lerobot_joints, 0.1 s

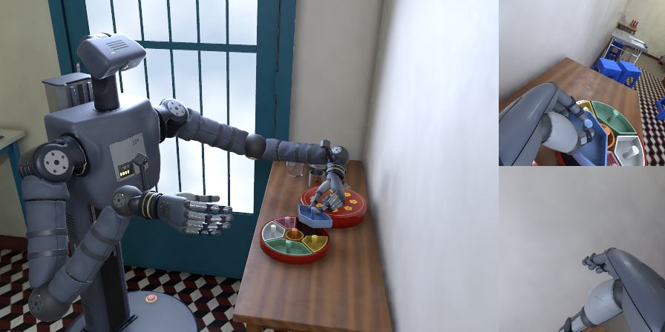R joints 24 26 -21 139 1 -61 105, 535 -114 300, 66 74 -12, 74 -62 25, 96, tips 15 -12 123, 21 106 124, 4 106 125, -13 107 122, -28 104 102. L joints 49 47 -31 59 115 -83 -12, 584 303 101, -36 -73 -58, -89 45 0, 4, tips 17 -33 124, 17 -58 125, 6 -45 63, -10 -43 56, -22 -42 51. Torso joints 594. Camera 1035 -767 786, -49 76 -43, 83 55 1
{"right_j1.pos": 24.4, "right_j2.pos": 25.9, "right_j3.pos": -20.6, "right_j4.pos": 138.7, "right_j5.pos": 0.6, "right_j6.pos": -61.5, "right_j7.pos": 105.1, "right_grip.pos": 100, "right_thumb_x.pos": 14.9, "right_thumb_y.pos": -12.0, "right_thumb_z.pos": 123.1, "right_index_x.pos": 21.1, "right_index_y.pos": 105.6, "right_index_z.pos": 124.2, "right_middle_x.pos": 3.9, "right_middle_y.pos": 106.3, "right_middle_z.pos": 125.3, "right_ring_x.pos": -12.6, "right_ring_y.pos": 106.7, "right_ring_z.pos": 121.6, "right_little_x.pos": -28.2, "right_little_y.pos": 104.4, "right_little_z.pos": 102.2, "left_j1.pos": 49.5, "left_j2.pos": 46.8, "left_j3.pos": -30.6, "left_j4.pos": 58.6, "left_j5.pos": 114.5, "left_j6.pos": -83.1, "left_j7.pos": -11.7, "left_grip.pos": 4, "left_thumb_x.pos": 16.7, "left_thumb_y.pos": -32.6, "left_thumb_z.pos": 124.1, "left_index_x.pos": 16.7, "left_index_y.pos": -58.2, "left_index_z.pos": 125.2, "left_middle_x.pos": 6.5, "left_middle_y.pos": -44.7, "left_middle_z.pos": 63.1, "left_ring_x.pos": -10.0, "left_ring_y.pos": -43.4, "left_ring_z.pos": 55.6, "left_little_x.pos": -21.9, "left_little_y.pos": -42.2, "left_little_z.pos": 50.6, "t1.pos": 594.3}

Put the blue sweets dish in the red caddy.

{"right_j1.pos": 24.4, "right_j2.pos": 25.9, "right_j3.pos": -20.6, "right_j4.pos": 138.8, "right_j5.pos": 0.6, "right_j6.pos": -61.4, "right_j7.pos": 105.1, "right_grip.pos": 100, "right_thumb_x.pos": 14.9, "right_thumb_y.pos": -12.0, "right_thumb_z.pos": 123.1, "right_index_x.pos": 21.1, "right_index_y.pos": 105.6, "right_index_z.pos": 124.3, "right_middle_x.pos": 3.9, "right_middle_y.pos": 106.3, "right_middle_z.pos": 125.3, "right_ring_x.pos": -12.6, "right_ring_y.pos": 106.7, "right_ring_z.pos": 121.6, "right_little_x.pos": -28.2, "right_little_y.pos": 104.3, "right_little_z.pos": 102.2, "left_j1.pos": 51.6, "left_j2.pos": 44.2, "left_j3.pos": -31.9, "left_j4.pos": 53.0, "left_j5.pos": 114.1, "left_j6.pos": -88.3, "left_j7.pos": -17.1, "left_grip.pos": 0, "left_thumb_x.pos": 16.7, "left_thumb_y.pos": -43.6, "left_thumb_z.pos": 121.2, "left_index_x.pos": 18.0, "left_index_y.pos": -47.9, "left_index_z.pos": 121.6, "left_middle_x.pos": 6.4, "left_middle_y.pos": -44.7, "left_middle_z.pos": 63.0, "left_ring_x.pos": -10.1, "left_ring_y.pos": -43.7, "left_ring_z.pos": 55.4, "left_little_x.pos": -21.6, "left_little_y.pos": -42.2, "left_little_z.pos": 50.6, "t1.pos": 594.3}
